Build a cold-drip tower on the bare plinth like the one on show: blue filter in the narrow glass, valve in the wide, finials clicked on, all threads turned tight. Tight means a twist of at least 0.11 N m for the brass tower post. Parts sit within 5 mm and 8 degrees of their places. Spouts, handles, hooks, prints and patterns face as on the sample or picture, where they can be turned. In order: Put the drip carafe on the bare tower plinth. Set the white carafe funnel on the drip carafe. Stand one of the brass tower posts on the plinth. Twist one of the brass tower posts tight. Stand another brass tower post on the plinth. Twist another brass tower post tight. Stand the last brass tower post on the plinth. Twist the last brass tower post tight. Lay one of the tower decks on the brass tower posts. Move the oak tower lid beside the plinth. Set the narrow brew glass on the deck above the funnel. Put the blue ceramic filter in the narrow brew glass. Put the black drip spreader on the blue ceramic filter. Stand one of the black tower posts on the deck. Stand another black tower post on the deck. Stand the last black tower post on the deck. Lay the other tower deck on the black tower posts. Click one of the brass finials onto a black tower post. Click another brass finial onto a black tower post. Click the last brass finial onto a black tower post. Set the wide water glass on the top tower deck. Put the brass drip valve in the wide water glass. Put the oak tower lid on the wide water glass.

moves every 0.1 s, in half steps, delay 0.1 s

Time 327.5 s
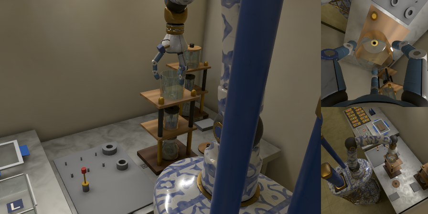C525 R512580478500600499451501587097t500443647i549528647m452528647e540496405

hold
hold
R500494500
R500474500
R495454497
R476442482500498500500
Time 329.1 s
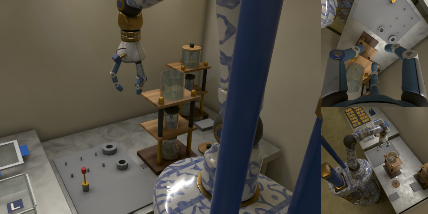C525 R475585452501600499435501576049t500468647i528516647m471516647e532496403

R430568453499488502500t500506498i493496497m508496497
R435570453499488502500t500502500i498499500m502499500
R435574453501486503500t500502499i497498499m504498499
R437578457501486503500t500509497i489494496m511494496
R441580459499488502500t500501501i499500501m501499501
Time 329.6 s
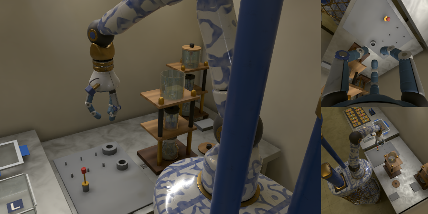C525 R456604439501600499427501568032t500476646i521512646m479512646e518502410

R443584463499488502500t500502500i496498499m504498499
R448588466501488503500t500508497i490494495m510494495
R459588471502490501500t500499501i503501501m497501501
R470582481502492501500
R483564489
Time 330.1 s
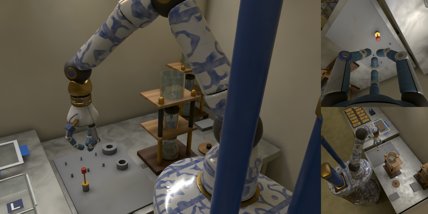C525 R443628429502600500420502560017t500482645i513508643m487508644e501513415

R493544496499498502500t500497501
R498522499
hold
hold
hold
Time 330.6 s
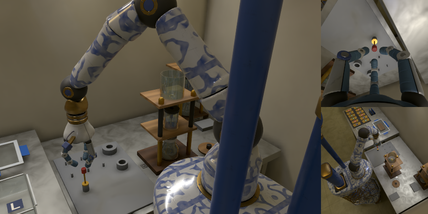C525 R441636428501600499419501559029t500477647i520511646m480511646e497515416

hold
R502516501
R502532501t500503500i498499500m502499500
R500534500t500505500i496498500m504498500
R500526500t500505500
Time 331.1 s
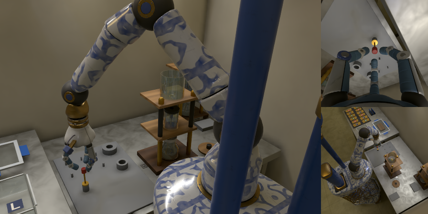C525 R441641429501600499419501559026t500479647i518510646m482510646e495518418

Rt500501500i499500500m501500500
R500504500t500505498i494497498m506497498
Rt500501500i499499500m501499500
Rt500504500i497498500m503498500
Rt500503501i498499501m502499501
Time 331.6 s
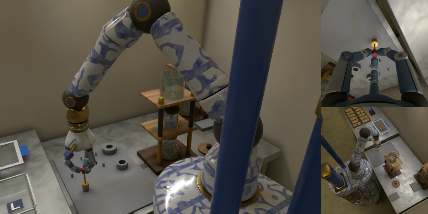C525 R441643429501600499419501559017t500484646i514508646m486508646e494519418

Rt500504501m503498501
Rt500503500i497498500m504498500
Rt500504498i496497498m504498498
Rt500510494i488493492m512493492
Rt500516491i480489487m519489487
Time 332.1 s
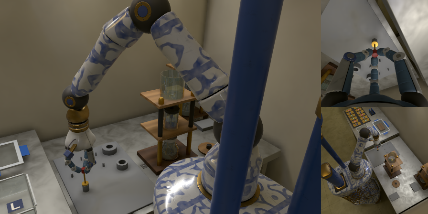C525 R441643429501600499419501559011t500487646i512507646m488507646e494519418

Rt500516491i480488487m519489487
hold
hold
R500490500
R500476500
R500464500
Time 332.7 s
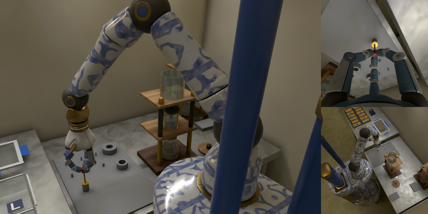C525 R441642429501600499419501559009t500488646i512507645m489506646e495518417

R502458501
R510448506
R522432514
R534418524500502500500
R543410530500504500500
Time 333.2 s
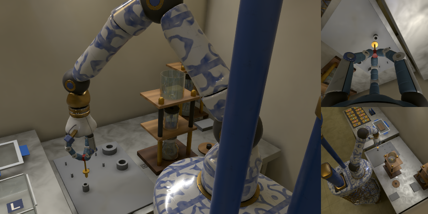C525 R444627431501600499419501559009t500488646i512507645m489506645e506509415

R549410534500504500500
R552412538501504498500
R553414539
R556414538498504499500
R558414540498504499500
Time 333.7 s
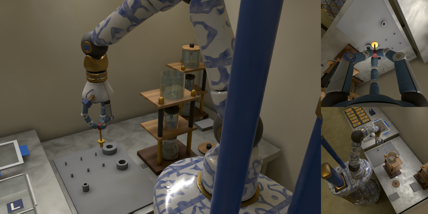C525 R458603440500600500421500561009t500488646i512507645m489506645e524499408

R558416542499504497500
R558418542501504498500
R560418543501504498500
R563418543
R563422543498504499500
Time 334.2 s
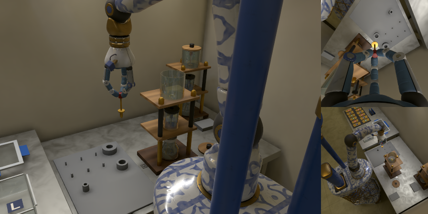C525 R474580451500600500423500564009t500488646i512507645m489506645e535495400

R562424544
R563424546501504498500
R565424547501504498500
R567426548499504497500
R568432549498504499500
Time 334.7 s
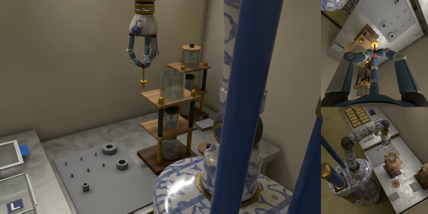C525 R491559463499600499425500567009t500488646i512507645m489506645e540494398

R570438550500504500500
R572454551501504498500i481488487m519491488
R569480552
R552508541
R528528520
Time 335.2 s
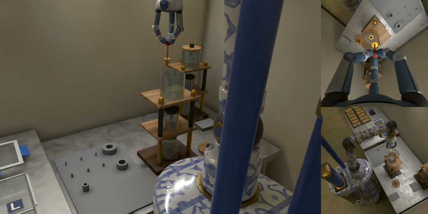C525 R510547477499600499427500569009t500488646i512507645m489506645e541495402

R508528505
R502514501
hold
hold
hold
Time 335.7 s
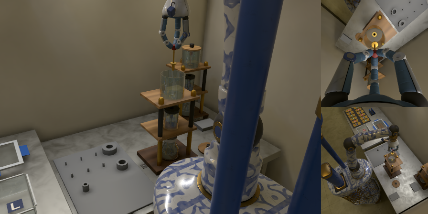C525 R512552478500600499427500569009t500488646i512507645m489506645e541495402

R499520497
R499542497498500499500
R500564500
R500578500
R501574498
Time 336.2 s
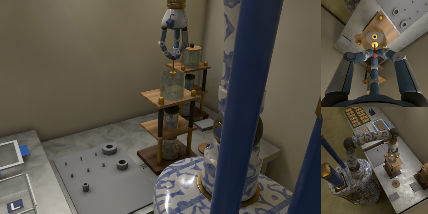C525 R512565478500600498427501569009t500488646i512507645m489506645e541495403

R501560498
R500540500
R500526500
R500518500
R500514500
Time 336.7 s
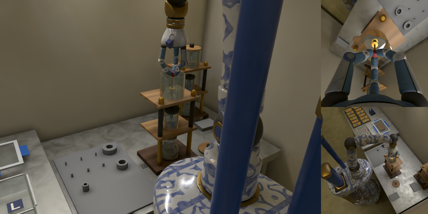C525 R513576478500600498427501569009t500488646i512507645m489506645e540495404

R500514500
R500516500
R500522500
R499522502
R500520500
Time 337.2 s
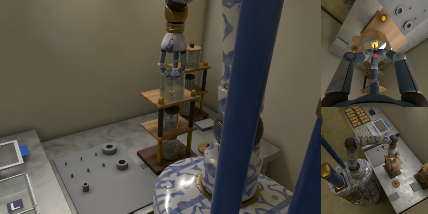C525 R512579478500600499427501569009t500488645i512507645m489506645e540496405

R500518500
R500516500
R500514500
hold
hold
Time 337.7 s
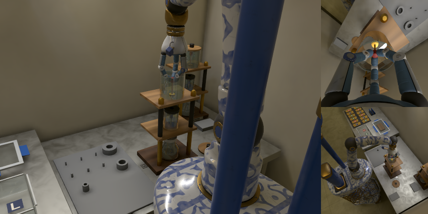C525 R513581478500600499428501569009t500488646i512507645m489506645e540496405

R500506500500500500500t500511494i486490491m514493492
R500500500t500504498i495497497m505497497
Rt500499500i501500500m499500500
Rt500499500i501501500m499501500
hold
R500498500
R500480500
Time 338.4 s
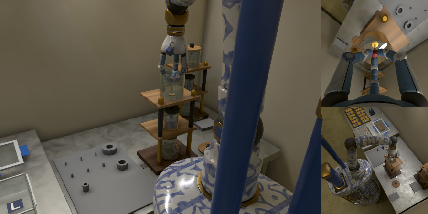C525 R513581478500600499428500569012t500486646i513508646m488507646e540496404

R503460502
R519440507500502500500
R541436514500504500500t500496500i502501500m497501500
R566462523500506500500t500490501i508504501m492504501
R585496531500506500500t500488501i509505501m490505501
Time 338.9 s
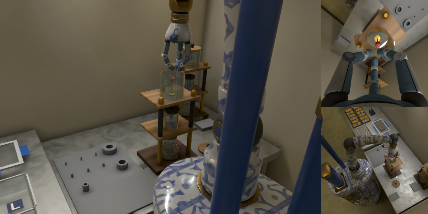C525 R519568480499600499429500570015t500485646i514508646m487508645e542495403

R590530534498506499500
R584552532499506497500
R571568527501506498500
R562580521501506498500
R552586519501506498500
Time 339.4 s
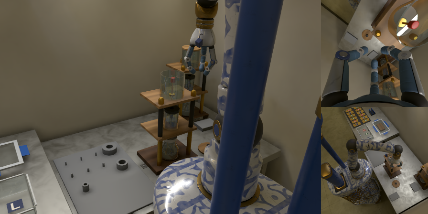C525 R541580488499600499433501574035t500474647i522513647m478513647e544497411

R543592518500506500500
R535594513500506500500
R530598510501506498500
R525600509503506499500
R521602509503506499500
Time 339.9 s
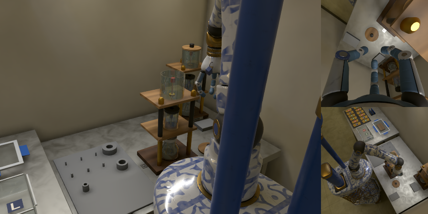C525 R551606492500600498437501578035t500474647i522513647m478513647e544502425

R516600508501506498500
R511600505500506500500e510536559
R509602504502506501500
R508602503502504501500
R503596502
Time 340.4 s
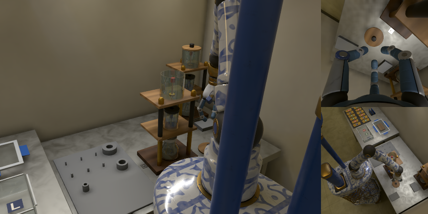C525 R556634493500600498442501581035t500474647i522513647m478513647e546513441

R502586501
R502566501
R500544500
R498522499
hold
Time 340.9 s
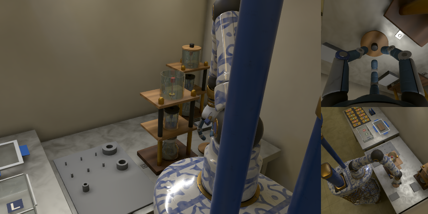C525 R556653493500600498442501582035t500474647i522513647m478513647e548522451

hold
hold
R502518501
R502536501t500503500i498498500m502499500
R500538500t500505500i496497500m504498500
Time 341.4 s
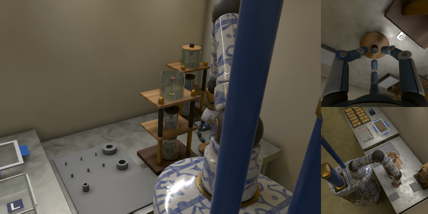C525 R556657493500600499442501582035t500475647i522513647m478513647e548524453

R500530500m504498500
R500516500t500504498i495497498m505497498
Rt500501500i498499500m502499500
hold
Rt500501501i499500501m500500501
Rt500504500i496498500m503498500
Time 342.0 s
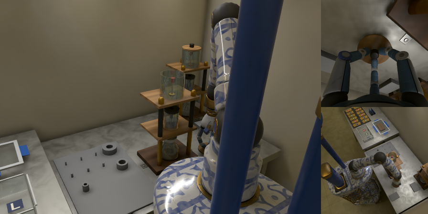C525 R556661493500600499442501582025t500480647i517510647m482510646e549527455

Rt500505500m504498500
Rt500505500i496498500m504498500
Rt500502499i497498499m503499499
Rt500506496i491495495m508495495
Rt500511494i485491491m514491491
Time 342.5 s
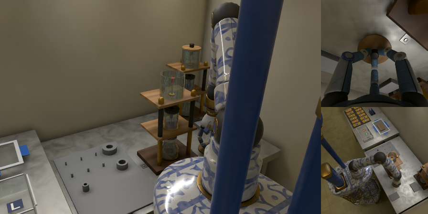C525 R556661493500600499442501582018t500483646i514508647m485509646e549527455

Rt500512494i484491490m515491491
R500496500m514492492
R500482500
R500462500i486492492
R501436498
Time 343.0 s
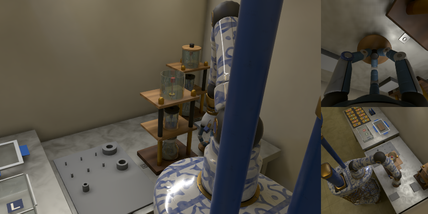C525 R556657494500600499442501582016t500484646i513508646m486508646e548524453

R501414498t500512494i485491491m515492491
R501402498t500513493i483490490m517491490
R500396500
R498396499
R498396499
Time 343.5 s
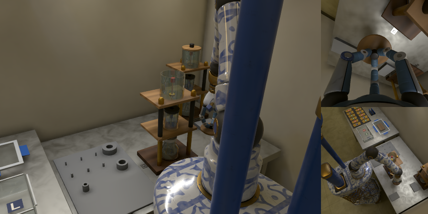C525 R556631493499600499442500582015t500484645i513508646m486508645e547510437

R498396499
R497396498498502499500
R494398498
R492398497
R491396496
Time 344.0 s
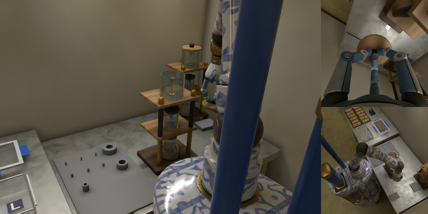C525 R554603493500600499443501582015t500484645i513508646m486508645e546501422

R484396495
R477400492
R469404489
R457410486
R444418480
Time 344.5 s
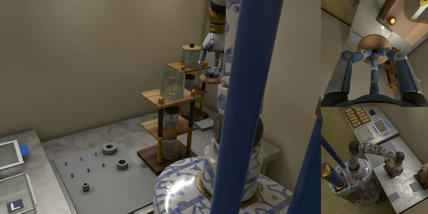C525 R547575490500600499443501582015t500484645i513508646m486508645e545497410

R430434476
R419450471
R411466469
R405480467
R408494469
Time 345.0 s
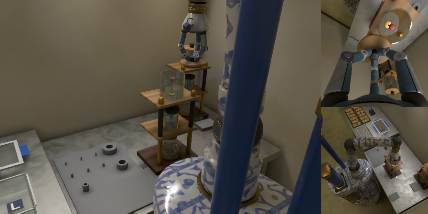C525 R524563482500600499443501582015t500484645i513508646m486508645e543495403

R420508472
R450520482
R477528492
R494520498
hold
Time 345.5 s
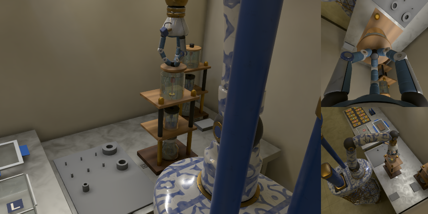C525 R512568478500600498443501582015t500484645i513508646m486508645e541495403

hold
R500498500
hold
R500504500502500501500t500512494i483491490m516490490
R500510500
R500510500
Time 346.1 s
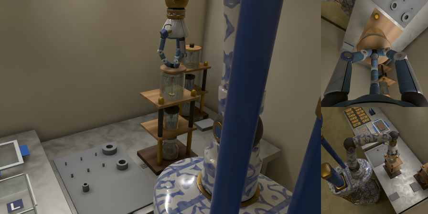C525 R512569478500600499443500582015t500484645i513508646m486508645e541495403

R500510500
R500510500
R500510500
R500510500t500509496i488493493m512493494
Rt500503499i496498498m504498498
